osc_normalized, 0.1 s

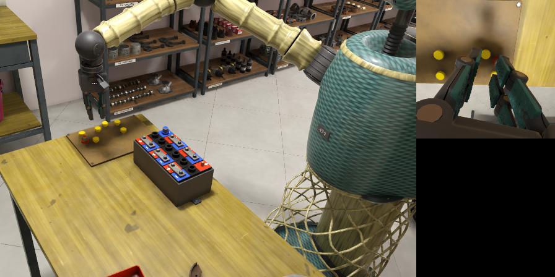R 870 -343 135, -1 0 -100, 100 4 -1, 23. Base. Camera 999 797 835, -36 -74 -57, -92 37 11

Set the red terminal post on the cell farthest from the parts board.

[0.062, -0.034, -0.119, -0.004, 0.000, -0.037, 0.58, 0.000, 0.000, 0.000]
